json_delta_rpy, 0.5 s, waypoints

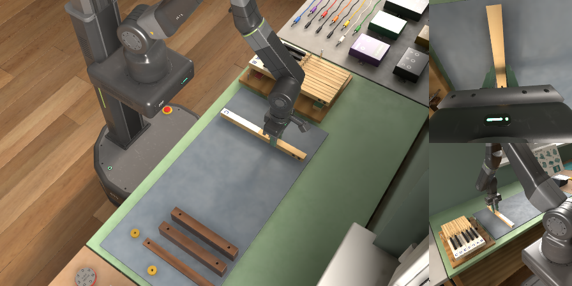R 577 24 33, 0 0 -100, 0 -100 0, 22. Base. Camera 918 -766 1258, -33 45 -83, 81 59 -1

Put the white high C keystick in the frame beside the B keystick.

{"arm": {"position": {"x": -0.1, "y": -0.3, "z": 39.2}, "rotation": {"roll": 0.1, "pitch": 0.0, "yaw": 0.0}, "grip": 0.00}}
